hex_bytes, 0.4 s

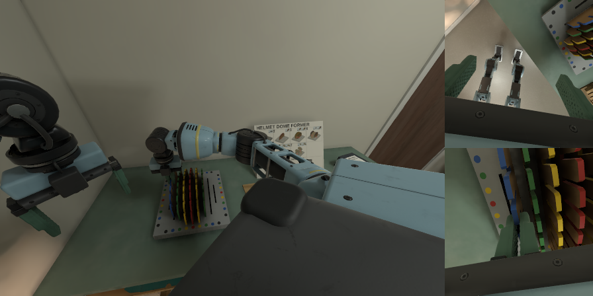R -217 472 443, -1 100 5, 99 0 16, 5. L -261 267 181, 0 100 0, 66 0 75, 110. Base. Head -49 34. Camera 624, 0 56 83, 100 0 0

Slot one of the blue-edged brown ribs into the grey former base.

7EC7FA830800800800FEF800800800800800800000800800800800800
